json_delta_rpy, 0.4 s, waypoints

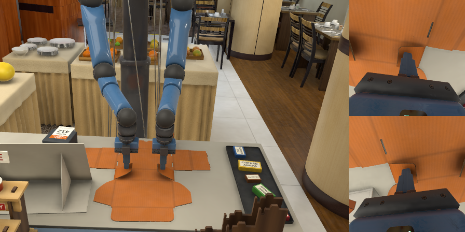R 562 -55 823, 0 -1 -100, 9 100 -1, 0. L 577 97 824, 0 0 -100, 9 100 0, 0. Base. Camera 1761 -69 1643, -89 15 -44, 14 99 6

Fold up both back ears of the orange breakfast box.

{"right": {"position": {"x": 0.3, "y": 1.2, "z": -24.4}, "rotation": {"roll": 0.2, "pitch": -0.1, "yaw": 0.0}}, "left": {"position": {"x": -0.4, "y": -1.3, "z": -23.8}, "rotation": {"roll": -0.2, "pitch": 0.0, "yaw": 0.0}}, "base": {"forward": -0.2, "left": -0.1, "turn_left": 0.0}}
